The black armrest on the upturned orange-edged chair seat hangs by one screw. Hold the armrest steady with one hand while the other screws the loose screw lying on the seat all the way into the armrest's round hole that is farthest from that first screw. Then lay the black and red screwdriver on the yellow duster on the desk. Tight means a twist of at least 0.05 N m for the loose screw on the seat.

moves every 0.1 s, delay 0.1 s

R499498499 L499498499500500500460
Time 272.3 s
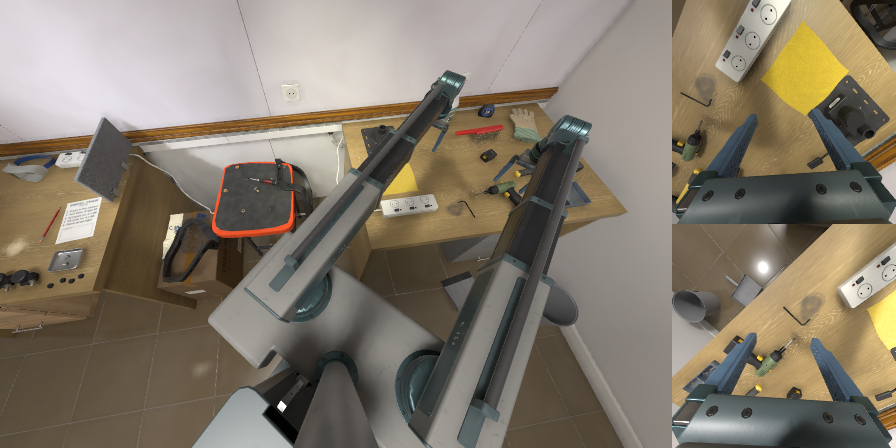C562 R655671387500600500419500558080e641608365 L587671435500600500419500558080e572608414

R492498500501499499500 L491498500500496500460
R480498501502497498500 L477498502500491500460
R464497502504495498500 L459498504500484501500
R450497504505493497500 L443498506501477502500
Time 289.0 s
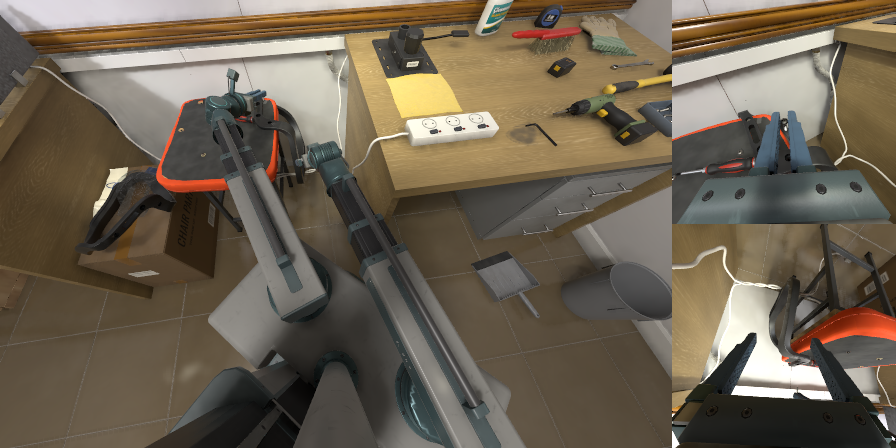C564 R470658390472572564408500460080e498613327 L428636448528535589596500471011e422613369

R500524500e499522501 L500523499e499522501
R500524499e499522501 L501523499e500522500
R500523499e499522500 L501522499e500522500
R500523499e500522500 L500521500e499522501
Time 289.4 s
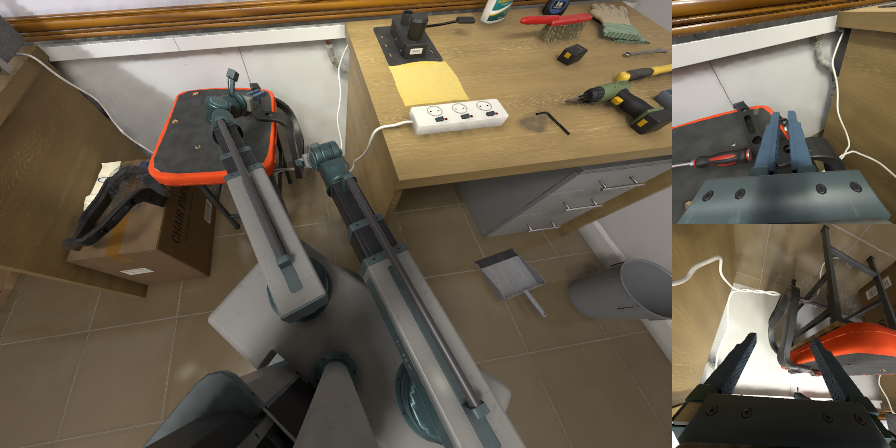C564 R479657392473572564408500461080e506612328 L438634450529535589595500469011e431612371

R500520499e500522499 L500518500e499522500
R500514500e501518498 L500513499e499518499
hold
hold
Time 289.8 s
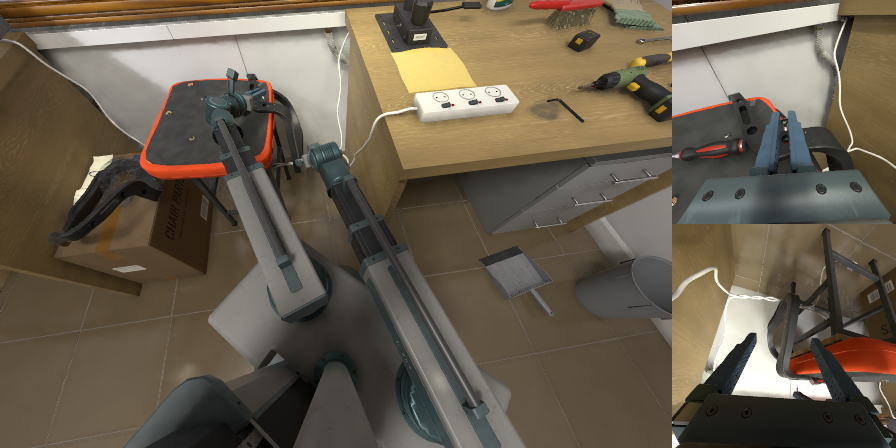C563 R474654395472571565408500460080e502610331 L433631452528534590595500470011e426610374

R501498499
hold
hold
L500499499
L499499498
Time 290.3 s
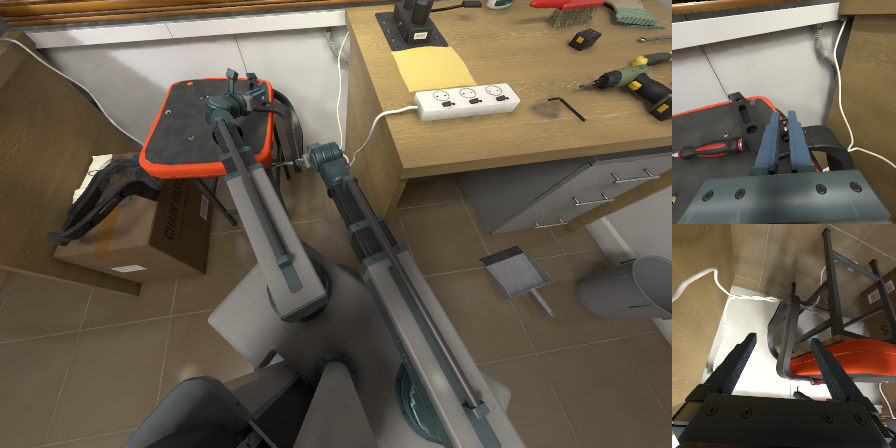C563 R474653395472571565408500460080e502609331 L432630452528534590595500470011e426609374

L499498497
hold
hold
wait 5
R500501499 L501500499
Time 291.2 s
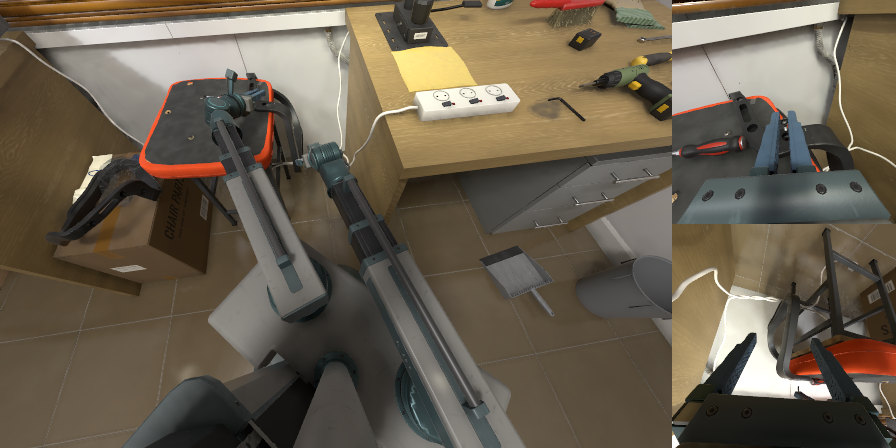C563 R474653395472571565408500460080e502609331 L432630452528534590595500470011e426609373

R500508499e500509500 L501507499e500509500
R500515500e500517500 L500514500e499517500
R500518500e500520500 L500518500e499520501
R500516500e500517500 L500515499e499517500
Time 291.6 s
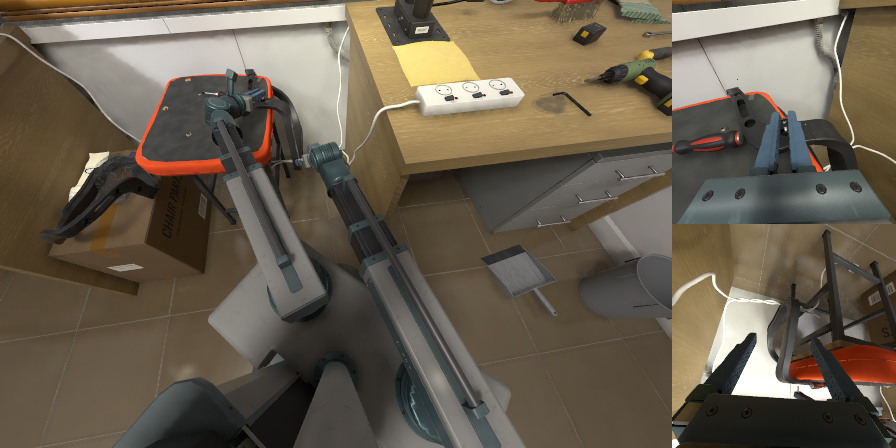C563 R478656394471571565409500459080e507612330 L435633450527533590596500471011e430612372

R501508499e500509500 L501507499e500509500
hold
hold
R500498500
